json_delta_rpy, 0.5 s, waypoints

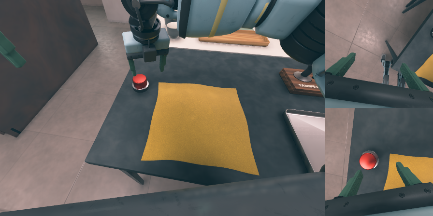R 570 1 93, 19 4 -98, 16 -99 -1, 82. L 464 307 217, 0 0 -100, 0 -100 0, 110. Base. Camera 216 -8 363, 58 -6 -81, -11 -99 0

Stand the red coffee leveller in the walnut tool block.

{"right": {"position": {"x": 1.1, "y": 35.0, "z": -4.2}, "rotation": {"roll": -0.3, "pitch": -0.7, "yaw": 2.9}, "grip": 0.77}, "left": {"position": {"x": -0.1, "y": 0.0, "z": 0.0}}}
